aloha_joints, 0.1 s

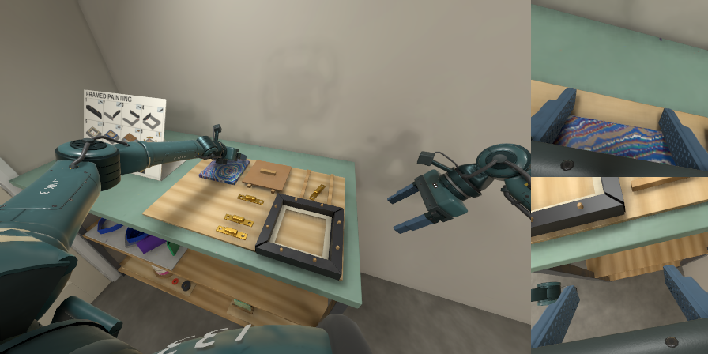R joints 62 42 -51 84 -87 89 -55, 526 -186 90, 0 51 -86, 100 0 0, 92. L joints 81 46 -104 59 -115 20 37, 722 389 31, 80 -1 -60, 0 -100 2, 90. Torso joints 381. Base. Camera 111 29 462, 74 26 -62, 33 -94 0
[1.422, 0.800, -1.810, 1.036, -2.000, 0.354, 0.645, 0.82, 1.080, 0.740, -0.887, 1.466, -1.526, 1.548, -0.968, 0.83, 0.381, 0.000, 0.000, 0.000]

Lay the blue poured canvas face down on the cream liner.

[1.446, 0.896, -1.818, 1.216, -2.105, 0.433, 0.758, 0.82, 1.081, 0.740, -0.887, 1.467, -1.526, 1.549, -0.966, 0.83, 0.381, 0.000, 0.000, 0.000]
